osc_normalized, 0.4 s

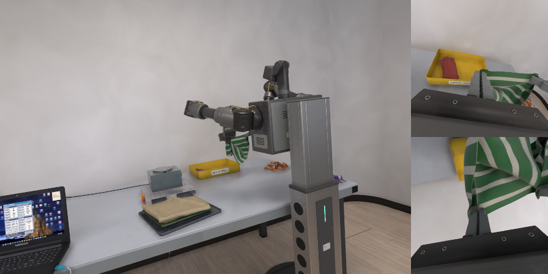R 561 -57 309, 89 28 -36, -26 96 10, 3. L 561 121 310, 89 -28 -36, -26 -96 11, 3. Base. Camera -990 899 545, 92 -37 -12, -38 -92 -11

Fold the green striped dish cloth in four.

[0.000, -0.033, 0.000, 0.000, 0.000, 0.000, 0.92, -0.003, 0.030, 0.001, 0.000, 0.000, 0.000, 1.00, 0.000, 0.000, 0.000]
